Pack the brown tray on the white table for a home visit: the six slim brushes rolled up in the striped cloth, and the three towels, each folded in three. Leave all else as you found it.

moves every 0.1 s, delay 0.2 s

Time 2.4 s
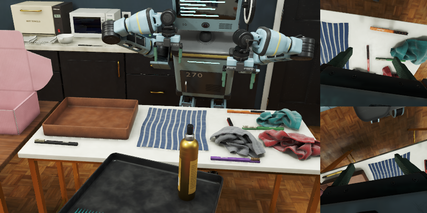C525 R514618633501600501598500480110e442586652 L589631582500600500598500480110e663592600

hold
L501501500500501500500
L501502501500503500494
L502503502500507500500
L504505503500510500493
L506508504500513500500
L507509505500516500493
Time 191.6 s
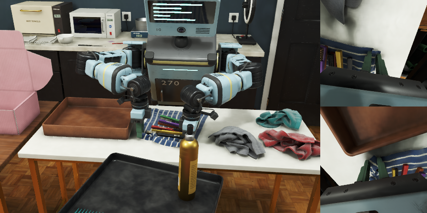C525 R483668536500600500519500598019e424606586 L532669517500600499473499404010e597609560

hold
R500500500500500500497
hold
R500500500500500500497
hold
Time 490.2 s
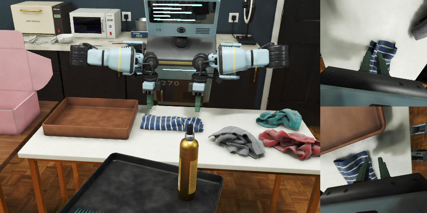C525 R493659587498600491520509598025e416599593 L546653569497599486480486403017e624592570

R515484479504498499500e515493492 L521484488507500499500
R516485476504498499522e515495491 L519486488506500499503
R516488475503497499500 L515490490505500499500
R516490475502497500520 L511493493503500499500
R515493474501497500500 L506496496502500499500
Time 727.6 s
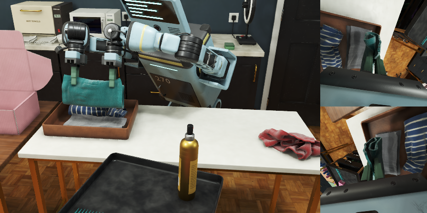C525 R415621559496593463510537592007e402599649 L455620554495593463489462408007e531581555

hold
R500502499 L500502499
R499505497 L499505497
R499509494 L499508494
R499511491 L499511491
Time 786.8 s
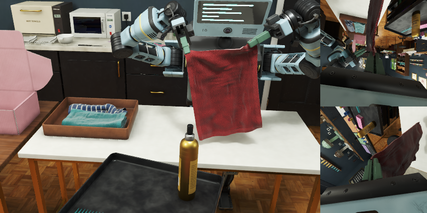C525 R528579527518556419526577558003e461589604 L579568522415552496498490401003e661597561

R491494502500498508500e501501498 L496509501504504502500
R493495502499498507500e500503498 L496509501504504502500
R493495502499498506500 L496508501504503501500
R493495502499499505500 L496507501503502501500
R496496501499499503500
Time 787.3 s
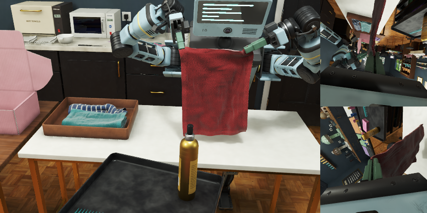C525 R523576529513556418512581557003e460589605 L576573522413548507490498401003e659602559

L500501500
R500500500500500501500 L501500500500501500500
hold
hold
hold
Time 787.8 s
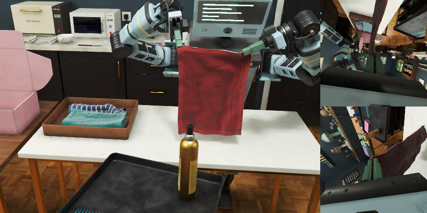C525 R521575529511556418507582557003e460589605 L575574523412547510488500401003e658603559

hold
hold
hold
hold
L500500500
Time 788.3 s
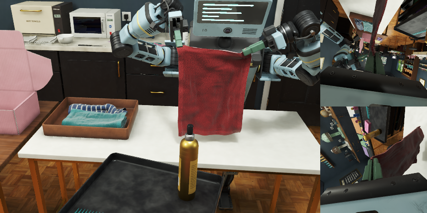C525 R521575529511556418507582557003e460589605 L575574523412547511488500401003e658603559

hold
hold
hold
hold
hold
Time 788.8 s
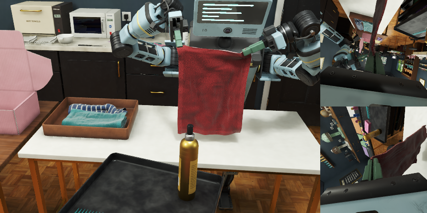C525 R521575529511556418507582557003e460589605 L575574523412547511488500401003e658603559

hold
hold
hold
hold
hold
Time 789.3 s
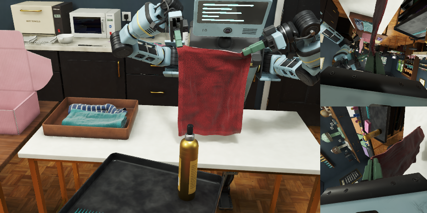C525 R521575529511556418507582557003e460589605 L575574523412547511488500401003e658603559

hold
hold
hold
hold
hold
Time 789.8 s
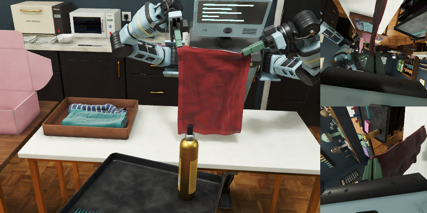C525 R521575529511556418507582557003e460589605 L575574523412547511488500401003e658603559

hold
hold
hold
hold
hold
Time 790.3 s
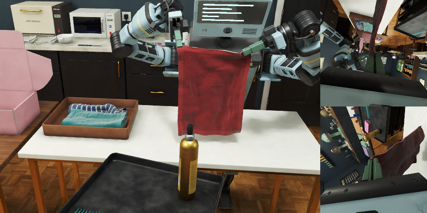C525 R521575529511556418507582557003e460589605 L575574523412547511488500401003e658603559

hold
hold
hold
hold
hold
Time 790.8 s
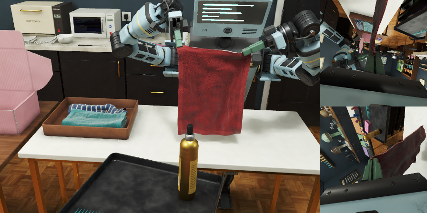C525 R521575529511556418507582557003e460589605 L575574523412547511488500401003e658603559

hold
hold
R500500498 L500500499
R499500496 L500501497
R499501494 L500501494
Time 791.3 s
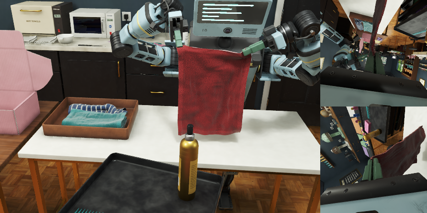C525 R521575529511556418507582557003e460589605 L575574523412547511488500401003e658603559

R499501492 L500501491500500499500
R498501489 L499501489
R498502488 L499501488500500499500
R498502487 L499501487
R498502487 L499501487500500499500
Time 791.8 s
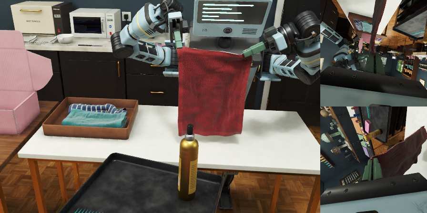C525 R520575526511556418507582557003e461589603 L575575519413547511488500401003e656602559

R499501487 L499501487
R498501487 L499501487500500499500
R498501488 L499501487
R498502488 L499501488500499499500
R499502487 L499501488
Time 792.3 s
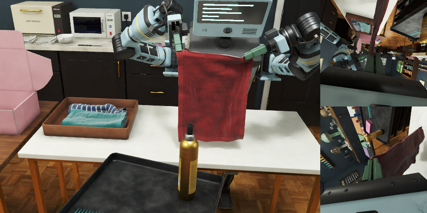C525 R520576518511556418507582557003e463590601 L574575512413548511487500401003e649597560

R499502488 L500502488500500499500
R498503490 L500504491
R499505493501500500500 L499505494500500499500
R500507496 L500508496
R500509499501500500500 L500510498500500498500
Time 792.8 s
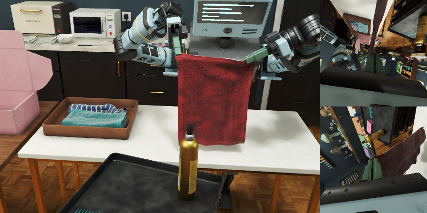C525 R519577512511556418507582557003e465591598 L573577506414549511488500401003e641590562

R499510501502500500500e497500503 L501511500
R499510502 L500511502
R500510503502500500500 L501512503
R500511504503500500500 L502511504500500499500e517514497
R500511506503500500500 L501511505
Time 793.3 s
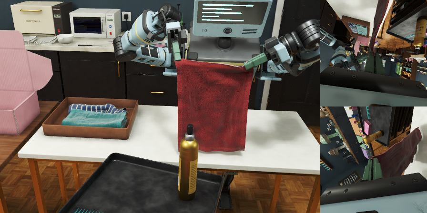C525 R519582511511558420507580559003e464592598 L573582505415551510488500401003e643595560

R501510508503500500500 L501510508
R501510510503500500500 L501511511500501499500
R501510512503500499500 L502510512
R501510513504500499500 L502510513500500499500
R501510513504500500500 L502510513
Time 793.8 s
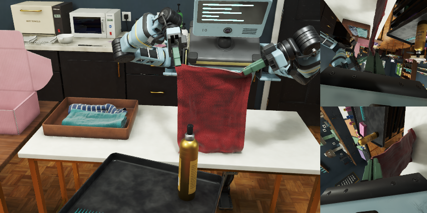C525 R519588515512562423507577563003e462594599 L573588508415552510488500401003e651603558

R502510513504500500500 L502510512500500499500
R502510514504500500500 L502510512500501498500
R501510514504500500500 L502510513
R501511515505500500500 L502511515
R502512516505500500500 L502512515500500499500
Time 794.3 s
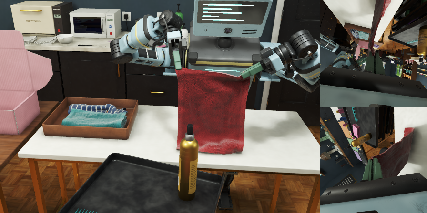C525 R520593522512567427508573568003e460596601 L574593515416554510488500401003e658611558

R502512516505500500500 L502512516500500498500
R501513517505500499500 L502512517
R501513517506500499500 L502512517500501498500
R502513517506500500500 L503513517
R502513517506500500500e496499505 L502513517501500498500e514508504
